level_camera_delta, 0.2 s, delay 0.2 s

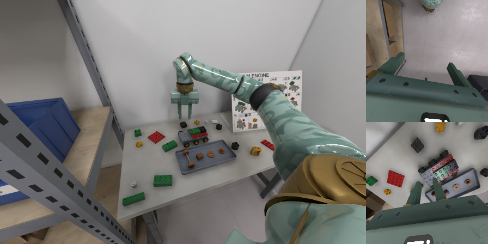R 8 304 464, 1 100 -3, 100 -1 -4, 30. L -401 277 -334, 1 100 0, 20 0 -98, 110. Base. Head -42 36. Camera 429, 0 59 81, 100 0 0

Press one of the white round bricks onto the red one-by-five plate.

R398498509499539501500 L500500500500500500500 E500500
